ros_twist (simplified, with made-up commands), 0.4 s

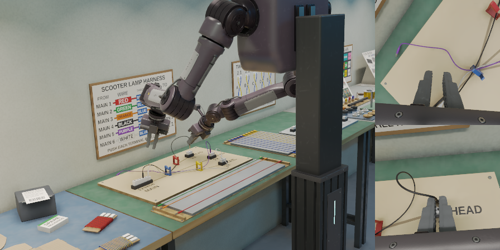R 613 -60 866, 70 9 -71, 13 -99 0, 4. L 548 205 922, 34 4 -94, -69 -67 -28, 15. Base. Camera -939 1242 1442, 75 -62 -24, -65 -76 -5

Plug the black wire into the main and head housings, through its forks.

right_twist: {linear: {x: -0.001, y: 0.000, z: -0.005}, angular: {x: 0.00, y: 0.00, z: 0.00}}
right_gripper: {position: 0.000}
left_twist: {linear: {x: 0.000, y: 0.000, z: 0.000}, angular: {x: 0.00, y: 0.00, z: 0.00}}
left_gripper: {position: 0.015}
cmd_vel: {linear: {x: 0.000, y: 0.000}, angular: {z: 0.000}}
